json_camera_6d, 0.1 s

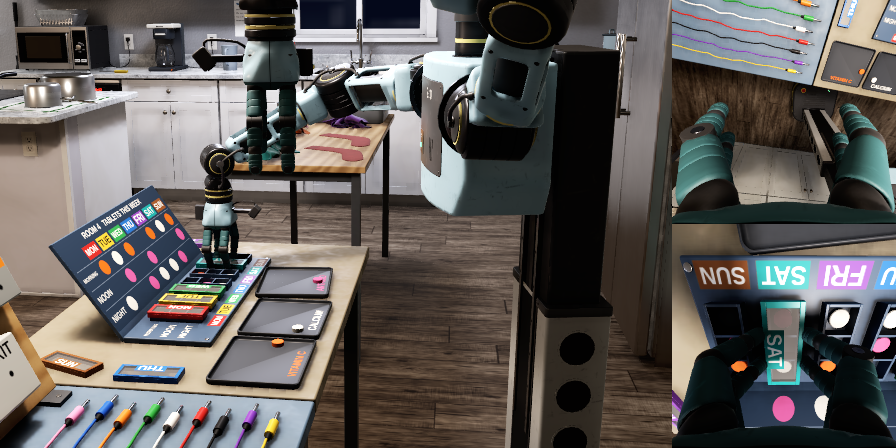R -250 79 1759, 1 97 26, -13 26 -96, 35, tips 19 -26 130, 19 25 130, -19 25 130, -19 -26 131. L -76 -87 974, 1 96 26, -4 -26 96, 112, tips 19 66 131, 19 -66 131, -19 -66 131, -19 66 131. Base. Camera 572, -1 -96 -26
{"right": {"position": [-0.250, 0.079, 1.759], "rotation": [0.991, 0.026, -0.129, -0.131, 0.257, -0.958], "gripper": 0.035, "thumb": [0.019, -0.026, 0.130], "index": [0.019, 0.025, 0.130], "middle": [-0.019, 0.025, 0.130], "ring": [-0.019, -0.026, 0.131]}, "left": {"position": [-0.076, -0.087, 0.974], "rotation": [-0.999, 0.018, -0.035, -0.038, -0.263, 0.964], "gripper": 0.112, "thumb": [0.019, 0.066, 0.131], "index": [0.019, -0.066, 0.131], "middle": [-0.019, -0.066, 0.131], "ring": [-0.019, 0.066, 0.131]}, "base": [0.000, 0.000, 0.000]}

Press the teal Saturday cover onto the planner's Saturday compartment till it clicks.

{"right": {"position": [-0.251, 0.078, 1.759], "rotation": [0.991, 0.028, -0.129, -0.132, 0.256, -0.958], "gripper": 0.039, "thumb": [0.019, -0.028, 0.130], "index": [0.019, 0.028, 0.131], "middle": [-0.019, 0.027, 0.131], "ring": [-0.019, -0.028, 0.131]}, "left": {"position": [-0.076, -0.087, 0.974], "rotation": [-0.999, 0.018, -0.035, -0.038, -0.265, 0.964], "gripper": 0.112, "thumb": [0.019, 0.066, 0.131], "index": [0.019, -0.066, 0.131], "middle": [-0.019, -0.066, 0.131], "ring": [-0.019, 0.066, 0.131]}, "base": [0.000, 0.000, 0.000]}
